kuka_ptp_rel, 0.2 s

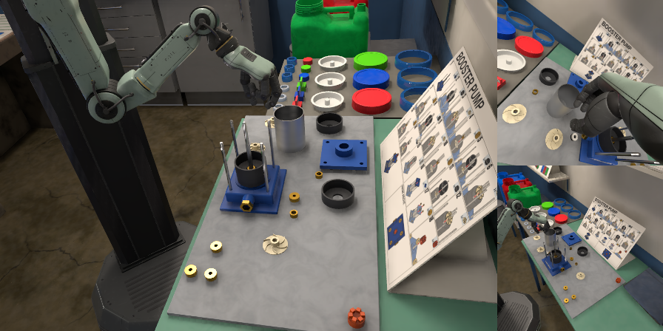R joints -72 0 125 -19 -93 26, 268 412 973, 0 -1 -100, 77 63 0, 26, tips 20 33 149, 31 78 150, 8 79 150, -13 49 79. Torso joints 730. Base. Camera 1186 -53 1548, -73 31 -61, 48 87 -13

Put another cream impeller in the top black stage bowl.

PTP_REL {A1 -5.78, A2 0.66, A3 -4.88, A4 -2.99, A5 2.25, A6 6.04}
GRIP(21.9)
SET_thumb({thumb_x 0.1, thumb_y 1.1, thumb_z -0.4})
SET_index({index_x 0.0, index_y -1.7, index_z 0.0})
SET_middle({middle_x 0.0, middle_y -2.2, middle_z 0.0})
